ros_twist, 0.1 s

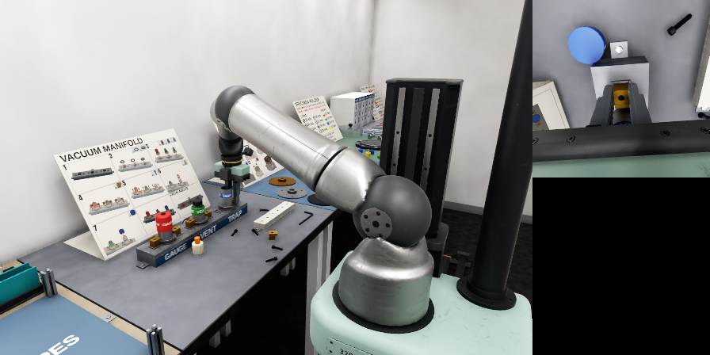R -302 -574 53, 0 0 -100, -1 100 0, 17. Base. Camera 582 109 494, -81 -50 -31, -53 85 -1

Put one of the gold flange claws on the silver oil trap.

twist: {linear: {x: 0.000, y: 0.000, z: 0.000}, angular: {x: 0.00, y: 0.00, z: 0.00}}
gripper: {position: 0.028}
cmd_vel: {linear: {x: 0.000, y: 0.000}, angular: {z: 0.00}}
